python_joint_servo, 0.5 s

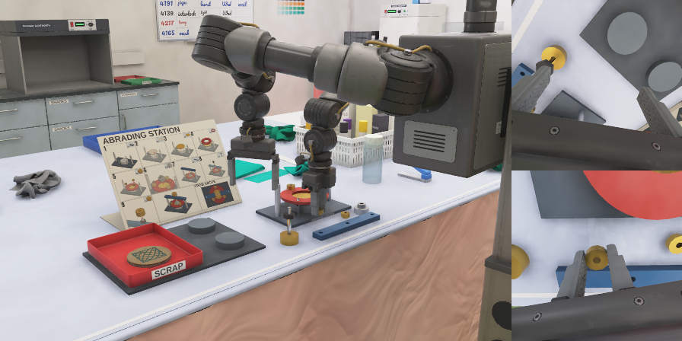R joints 92 -9 -124 85 -55 4 -3, 472 22 54, 1 1 -100, 14 -99 -1, 26. L joints 105 29 -118 104 -67 7 99, 519 233 172, 0 0 -100, 90 44 0, 110. Torso joints 787. Base. Camera -500 1137 596, 72 -64 -28, -67 -74 -2
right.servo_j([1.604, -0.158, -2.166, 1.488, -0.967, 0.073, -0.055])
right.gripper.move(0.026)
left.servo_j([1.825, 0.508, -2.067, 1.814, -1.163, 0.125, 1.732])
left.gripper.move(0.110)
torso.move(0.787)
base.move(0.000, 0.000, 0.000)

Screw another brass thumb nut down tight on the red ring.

right.servo_j([1.770, -0.175, -2.237, 1.468, -0.883, 0.265, -1.216])
right.gripper.move(0.015)
left.servo_j([1.822, 0.507, -2.067, 1.811, -1.161, 0.123, 1.731])
torso.move(0.788)
